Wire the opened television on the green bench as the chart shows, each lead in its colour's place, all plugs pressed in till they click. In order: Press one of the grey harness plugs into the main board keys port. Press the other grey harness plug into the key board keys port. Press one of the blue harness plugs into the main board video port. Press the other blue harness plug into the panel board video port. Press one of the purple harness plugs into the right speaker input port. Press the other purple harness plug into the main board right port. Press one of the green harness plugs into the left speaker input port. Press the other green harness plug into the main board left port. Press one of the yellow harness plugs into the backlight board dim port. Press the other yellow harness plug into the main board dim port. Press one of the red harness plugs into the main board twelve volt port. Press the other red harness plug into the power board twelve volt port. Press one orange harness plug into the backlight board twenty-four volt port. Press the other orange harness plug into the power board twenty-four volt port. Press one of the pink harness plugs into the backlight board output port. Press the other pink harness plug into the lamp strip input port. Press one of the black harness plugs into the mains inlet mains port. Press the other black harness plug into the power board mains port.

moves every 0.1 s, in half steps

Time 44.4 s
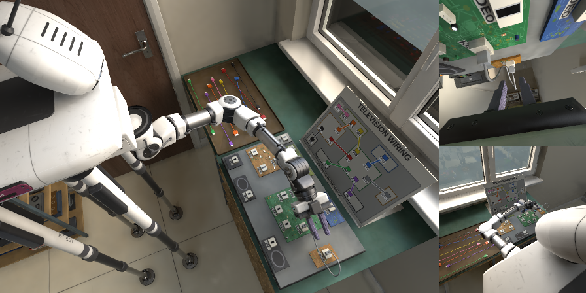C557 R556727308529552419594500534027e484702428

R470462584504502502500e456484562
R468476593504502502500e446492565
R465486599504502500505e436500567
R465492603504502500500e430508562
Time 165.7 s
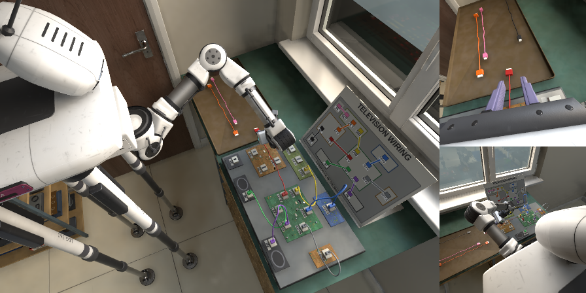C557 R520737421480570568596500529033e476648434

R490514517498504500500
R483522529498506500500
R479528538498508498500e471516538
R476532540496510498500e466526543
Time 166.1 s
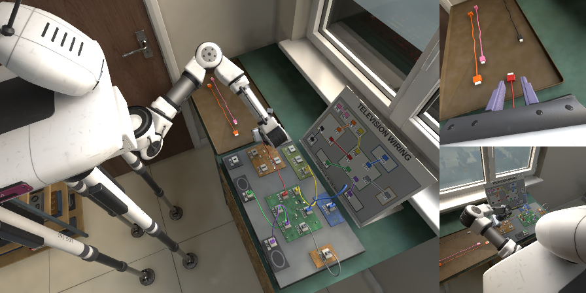C557 R516742428484572568597500524033e472649439

R481532534496508500500e471526538
R488528523498504500500
R493524509500502500500
R498518502500502500500
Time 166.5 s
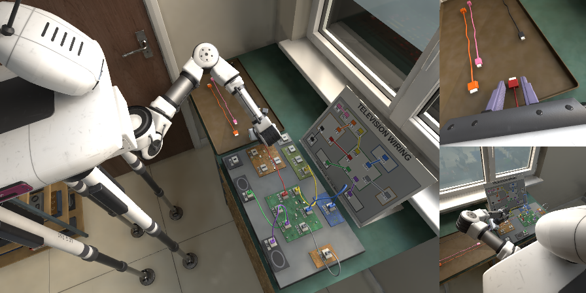C557 R513748432486573567598500520033e468654445

R500512500
hold
hold
R500500500
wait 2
R500500500494498497500
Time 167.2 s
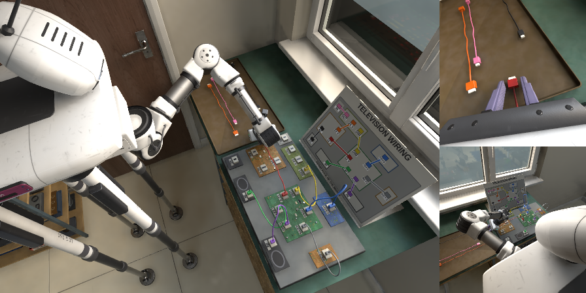C557 R513749432486573567598500520033e468655445

R500502502486498497500
R500502502484498497500
R500502500486498497500
R500500500490498497500
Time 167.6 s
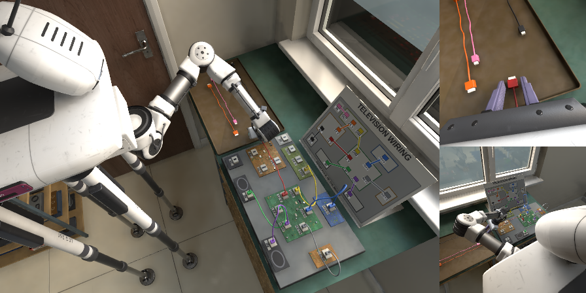C557 R513749432487579559598500522033e464655448

R500500500
hold
R500500500500500500467
hold
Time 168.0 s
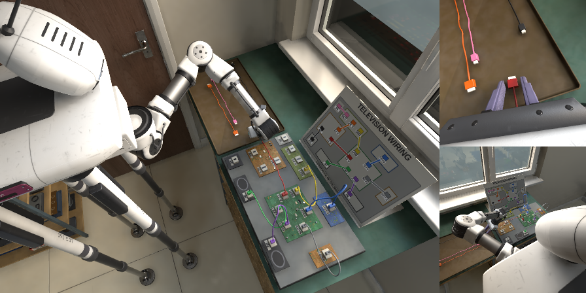C557 R513749432487581558597500522033e463655449

hold
hold
hold
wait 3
R500494500
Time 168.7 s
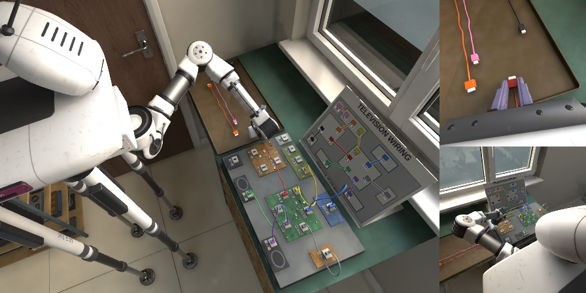C557 R513749432487581558597500522020e463655449

R500484500496500500500
R498468500488500497500e469488515
R498454498480498494500e449498530
R499448492474498494500e441498533
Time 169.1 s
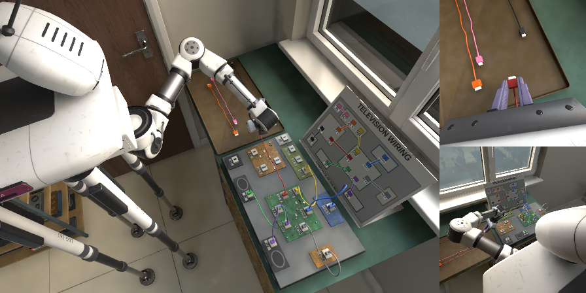C557 R513741432489587549597499523020e456653453

R502446482469498491500
R502448472465496491500
R501452464463496491500
R502456458463498489500
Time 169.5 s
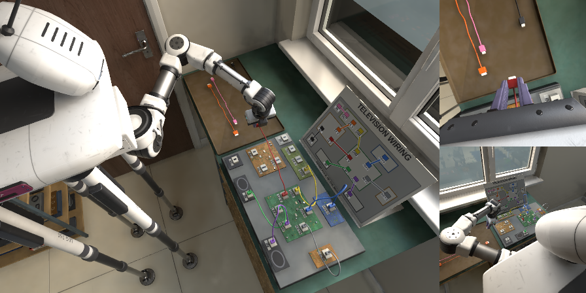C557 R513730425495597524597498526020e444652458

R502458456465498489500
R502462452465496491500e467514515
R502470450463496491500e471520513
R505482444463498489500
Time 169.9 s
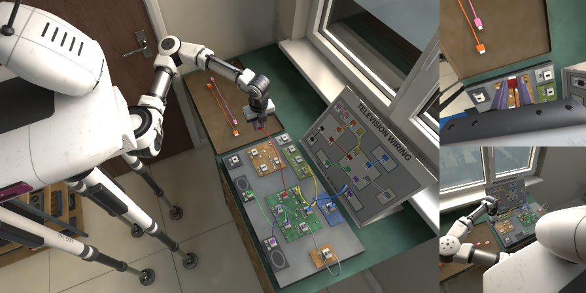C557 R514722415503600498596498528020e436656462

R503490442463498489500
R503496438465496491500
R503500438465496491500
R504502436463498489500e483556511
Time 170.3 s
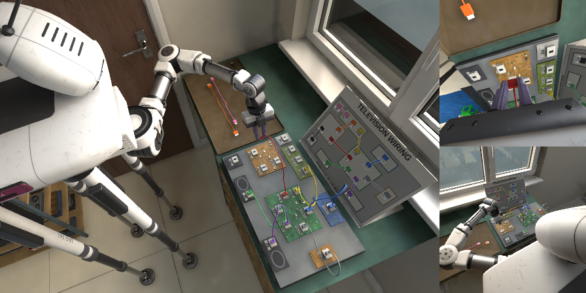C557 R515722401511595471595498531020e432667465

R504504436463498489500
R502506436463498489500
R503510438465496489500
R503512444467496491500e488566499
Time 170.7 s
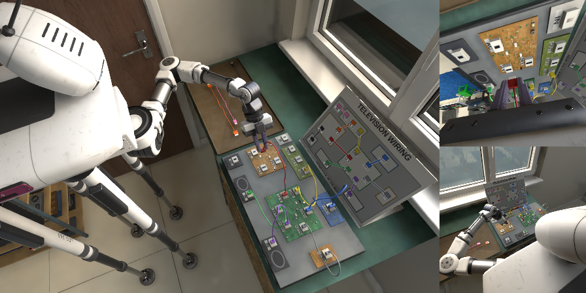C557 R516723387520583448594499534020e429681466

R502512450471498491500e488560497
R501508462479498492500e488550497
R500506476486498495500e494534495
R501502488492500499500e496516500
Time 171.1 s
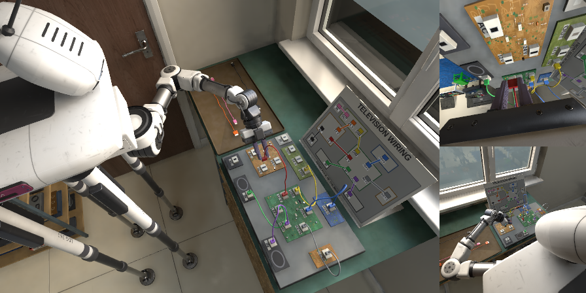C557 R516725380524574437594500535020e427692466

hold
R500500500
hold
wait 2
R500516500
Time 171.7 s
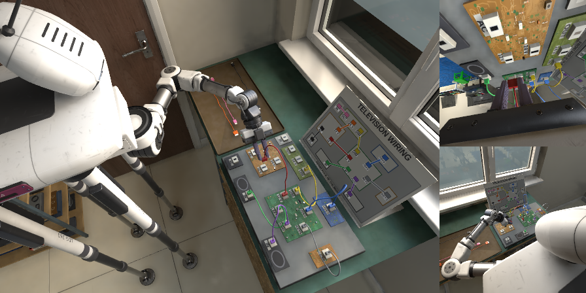C557 R516725380523573436594500535020e427692466

R500534500
R500544500502500500500
R500544500
R500532500e496508500
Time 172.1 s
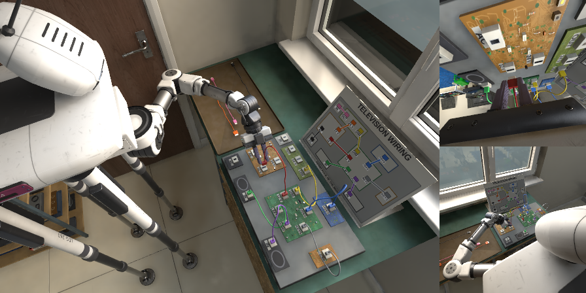C557 R516733380523574437594500535020e426697465

R500520502
R500514502
R498512500
R494508497
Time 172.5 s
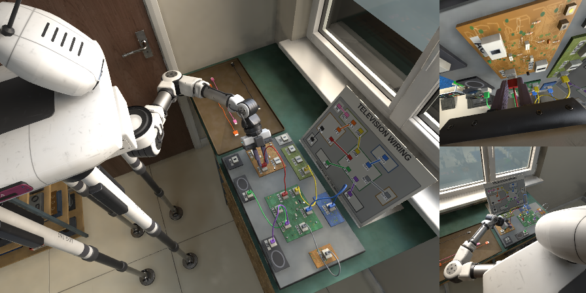C557 R516737380523574437594500535020e426698465

R492508497
R502510502
R510512505502502502500
R506514503
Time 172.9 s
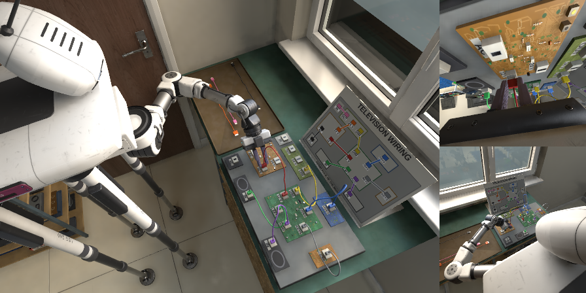C557 R516737380523573436594500534020e426699465

R502512502
R500512500
hold
hold
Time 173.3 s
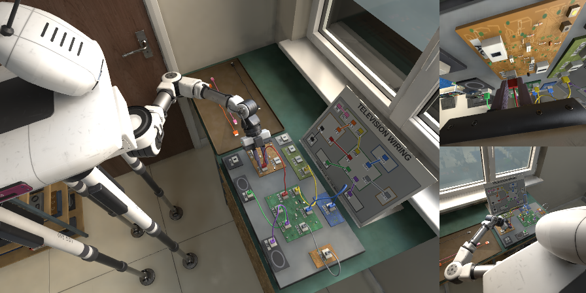C557 R516737380524573436594500535020e425699465

R500514502
R500518502
R500520502
R500522502
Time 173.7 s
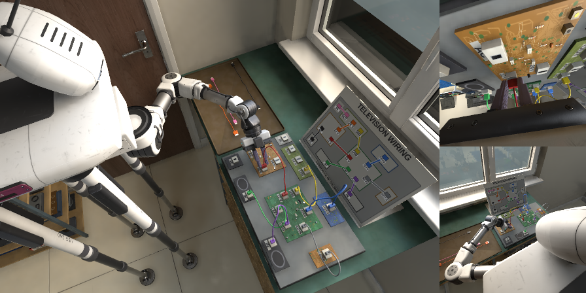C557 R516738380524573436594500535020e425700464

R500518502
hold
hold
R500510502
R500504502504500502513
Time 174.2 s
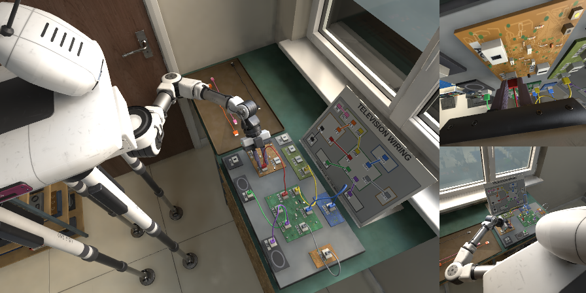C557 R516738380524573436594500535020e425700464

R500504502504500502500
hold
hold
hold
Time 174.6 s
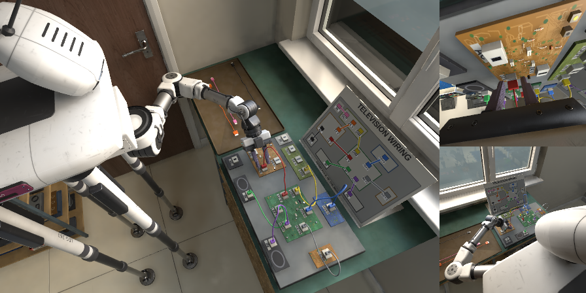C557 R516739380523574437594500535033e425700464

hold
hold
hold
R498492504
R495482512
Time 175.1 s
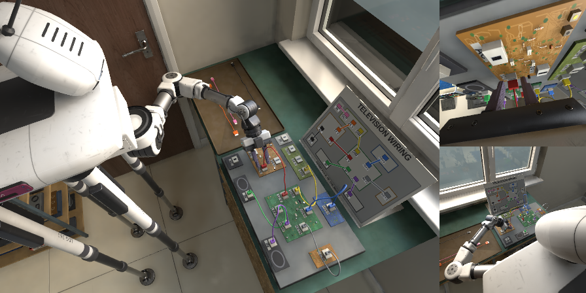C557 R516738380523574437594500535033e425699465

R492468523e483478507
R489456533
R482448545
R479444552
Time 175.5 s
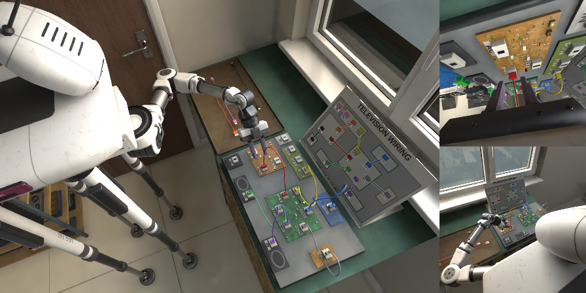C557 R513729387523574437594500535033e420695466

R472452564e453482504
R466464571e442484503
R457480578e430500498
R452496584e426510493
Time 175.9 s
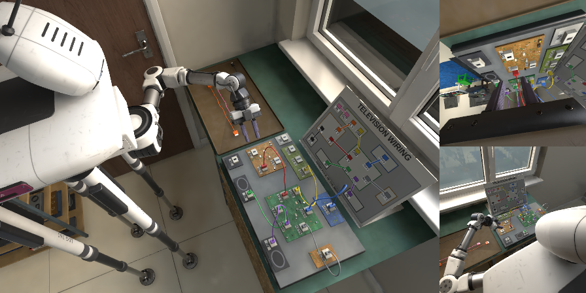C557 R505721403524574437594500535033e407692466

R452506586498498500500e427512489
R452512586
R455524580
R459536575500498502500e451520484
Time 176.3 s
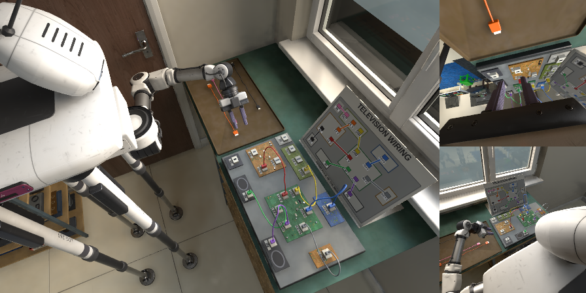C557 R495724421525573436593499536033e392696463

R464548565e459520484
R469552553e467522485
R479544538500500500500e477520488
R486530525e487510493
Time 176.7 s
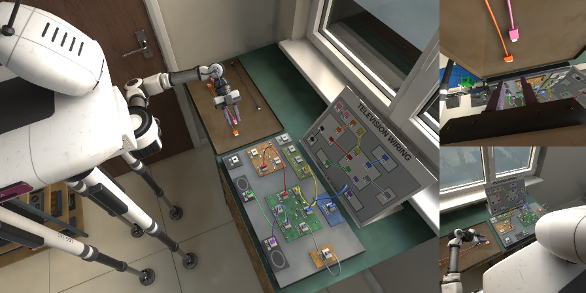C557 R489734433525573436593500537033e385701460

R493514511
hold
hold
R502512496500500500500
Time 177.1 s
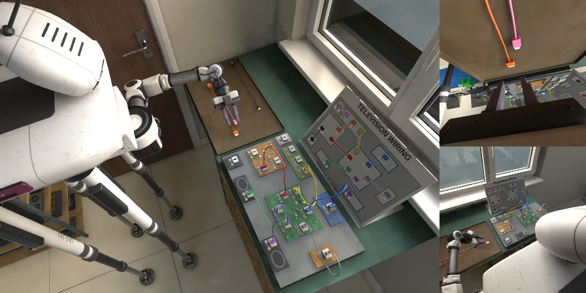C557 R488735434525573436593500537033e384701460

R505526492498502500500
R505540488496502498500
R505548486496502498500
R505544490496502500500e505522494
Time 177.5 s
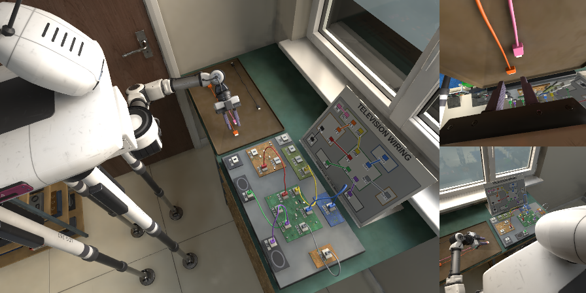C557 R489743432525571435594500535033e385707458

R503534494498502500500
R500524498
R500514500
R500506500
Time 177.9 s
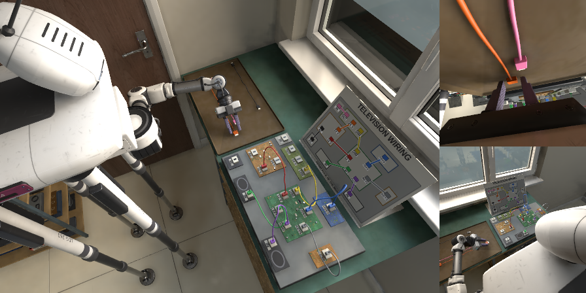C557 R489749431524571434594500535033e385710458

hold
hold
R500502500500498500500
R500502500500496500467
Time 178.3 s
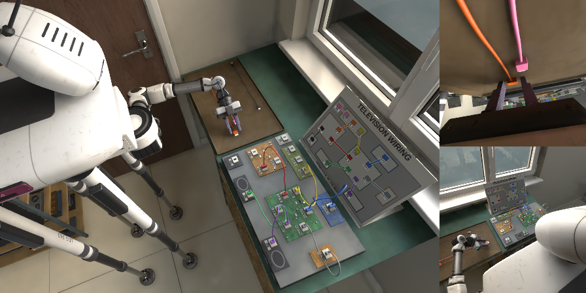C557 R489749431525571434593500536033e385710458

hold
hold
hold
hold
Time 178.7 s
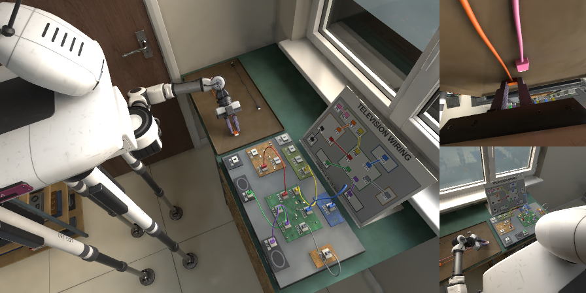C557 R489749431526571434593500536020e385710457

hold
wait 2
R500492502
R497480506504500500500
R495460514510500503500
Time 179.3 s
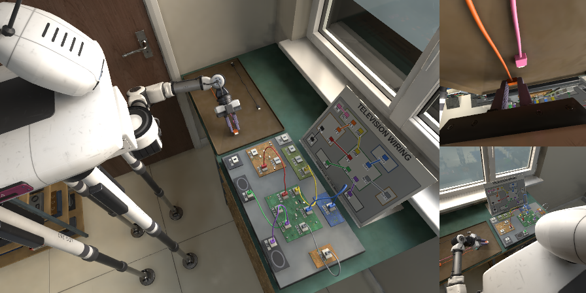C557 R489746432525572436593500536020e384709458

R490440523516500505500e500442518
R487422535521502508500e498422522
R484412543525502510500e504408522
R484410547527500510500e503408516
